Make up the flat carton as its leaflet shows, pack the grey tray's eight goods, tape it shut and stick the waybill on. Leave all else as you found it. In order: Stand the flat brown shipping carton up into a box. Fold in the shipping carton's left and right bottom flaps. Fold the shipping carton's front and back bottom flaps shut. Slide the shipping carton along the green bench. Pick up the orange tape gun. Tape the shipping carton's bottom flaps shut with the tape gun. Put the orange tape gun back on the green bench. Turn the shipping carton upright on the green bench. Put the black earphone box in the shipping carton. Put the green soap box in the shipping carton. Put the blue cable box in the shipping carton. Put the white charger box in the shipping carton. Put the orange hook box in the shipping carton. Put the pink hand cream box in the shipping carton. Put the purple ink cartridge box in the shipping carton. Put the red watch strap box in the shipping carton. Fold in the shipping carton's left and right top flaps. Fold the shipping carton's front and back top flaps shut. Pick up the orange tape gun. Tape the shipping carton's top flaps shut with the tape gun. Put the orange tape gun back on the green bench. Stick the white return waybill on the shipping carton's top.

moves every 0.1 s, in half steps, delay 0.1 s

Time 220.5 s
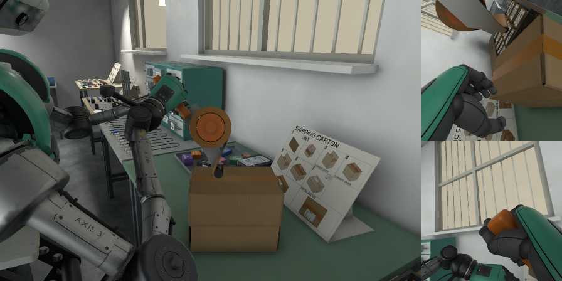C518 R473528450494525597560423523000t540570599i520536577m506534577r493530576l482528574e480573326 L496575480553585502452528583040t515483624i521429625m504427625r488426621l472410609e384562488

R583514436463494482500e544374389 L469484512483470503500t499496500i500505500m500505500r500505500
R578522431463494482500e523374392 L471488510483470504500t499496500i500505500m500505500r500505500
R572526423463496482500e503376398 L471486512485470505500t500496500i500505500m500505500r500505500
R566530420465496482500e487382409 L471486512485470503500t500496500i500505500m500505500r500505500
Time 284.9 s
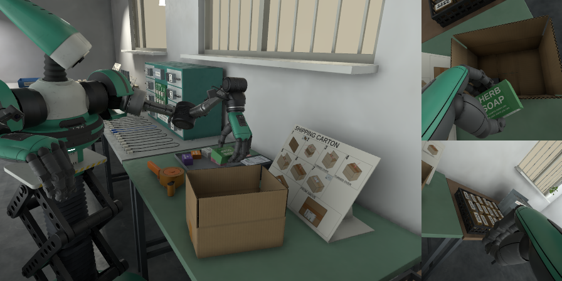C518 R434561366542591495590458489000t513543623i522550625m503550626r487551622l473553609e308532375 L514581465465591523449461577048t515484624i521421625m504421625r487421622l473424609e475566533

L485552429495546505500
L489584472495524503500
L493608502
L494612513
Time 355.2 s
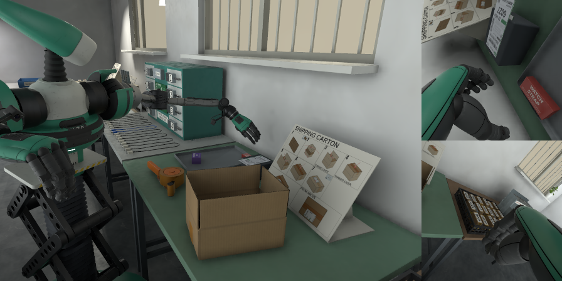C518 R434561366542591495590458489000t513543623i522550625m503550626r487551622l473553609e307532375 L552611599554579530458495590077t515499624i521407626m504407625r488406621l473406608e437562593

Le499542486
Le503542481
L500498500e508538480
Le504522487
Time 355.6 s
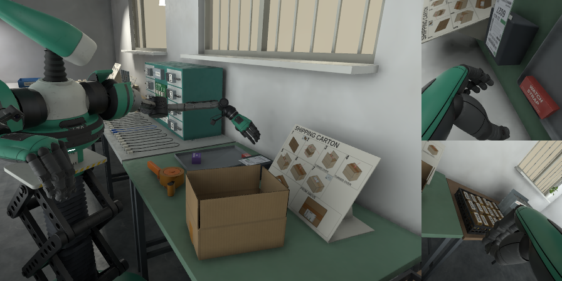C518 R434561366542591495590458489000t513543623i522550625m503550626r487551622l473553609e307532375 L551611599554579530458494590077t515499624i521407626m504407625r488406621l473406608e437570590

hold
hold
L499452501t500498500i500502500m500502500r500503500l500503501e496470516
L497408494499500501500t500495500i500504500m500505500r500506500l500505502e494444527
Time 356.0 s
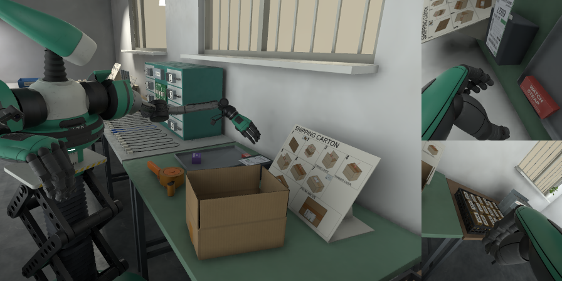C518 R434561366542591495590458489000t513543623i522550625m503550626r487551622l473553609e307532375 L552611599554579530458494590077t515499624i521407626m504407625r488406621l473406608e437573589

L487408461492500503500i500504500m500505500r500506500l500504501e484444529
L474436428486500506500t500495500i500504500m500505500r500505500e476464524
L466454410485500508500t500499500i500501500m500501500
L463464404483500509500t500494500i500503500m500502500
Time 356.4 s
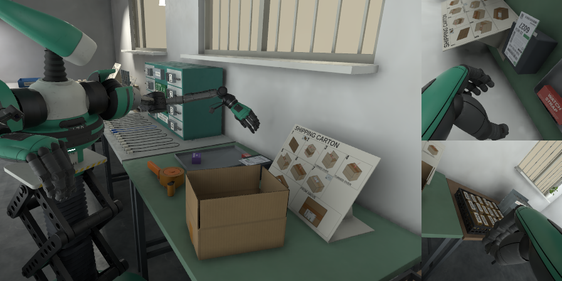C518 R434561366542591495590458489000t513543623i522550625m503550626r487551622l473553609e307532375 L549594591552581526458498591067t515494624i521412626m504412625r488413621l473412609e434563594

L460468404481500509500t500498500i500502500m500502500
L460470404481500509500t500496500i500502500e487512502
L462468403481500509500t500501500e492510500
L462468403481500509500e496508499
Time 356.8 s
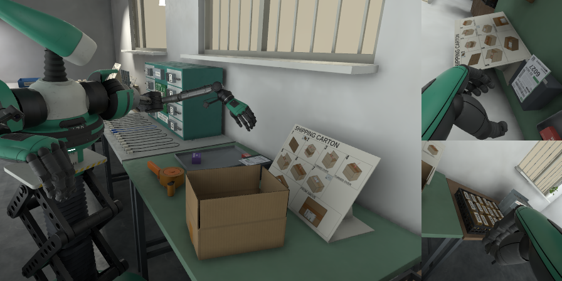C518 R434561366542591495590458489000t513543623i522550625m503550626r487551622l473553609e307532375 L540587570547587516457507590061t515491624i521414626m504414625r488414621l473412609e430564596

L462468403481500509500
L462468403481500509500
L462468403481500509500
L462468403482502508500e507498498
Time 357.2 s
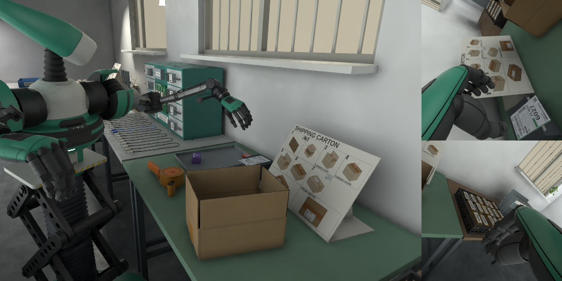C518 R434561366542591495590458489000t513543623i522550625m503550626r487551622l473553609e307532375 L532580548541591503456516588062t515492624i521415626m504415625r488414621l473412609e429565596

L462470403482502508500e511498497
L462470403481500509500e518490495
L460470404481500509500e521484495
L460468404482500508500e520484496
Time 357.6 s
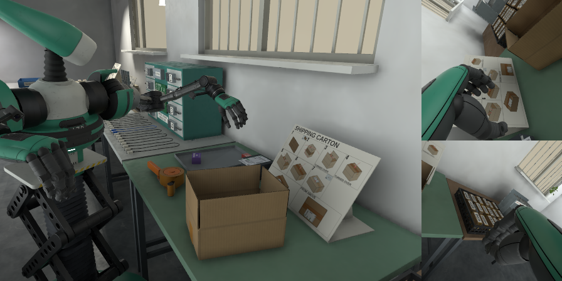C518 R434561366542591495590458489000t513543623i522550625m503550626r487551622l473553609e307532375 L523574527535593491455525586062t515492624i521415626m504415625r488414621l473412609e432563595

Rt501502499 L460468404482500508500e525468496
L462468403481500509500e528456496
L462472403481500509500e529462492
L462468403482500508500e535464486
